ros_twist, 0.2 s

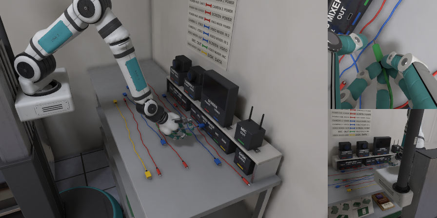R 602 -250 75, 68 -2 -73, -70 29 -66, 30, tips 0 -44 147, 9 -1 146, 6 11 149, -7 11 148, -9 -1 146. Base. Camera 175 -1009 755, 33 78 -53, 92 -40 0

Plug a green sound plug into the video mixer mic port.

twist: {linear: {x: 0.046, y: -0.077, z: -0.028}, angular: {x: -0.35, y: -0.42, z: 0.35}}
gripper: {position: 0.015}
thumb: {thumb_x: 0.000, thumb_y: 0.000, thumb_z: 0.000}
index: {index_x: 0.000, index_y: 0.000, index_z: 0.000}
middle: {middle_x: 0.000, middle_y: 0.000, middle_z: 0.000}
ring: {ring_x: 0.000, ring_y: 0.000, ring_z: 0.000}
little: {little_x: 0.000, little_y: 0.000, little_z: 0.000}
cmd_vel: {linear: {x: 0.000, y: 0.000}, angular: {z: 0.00}}
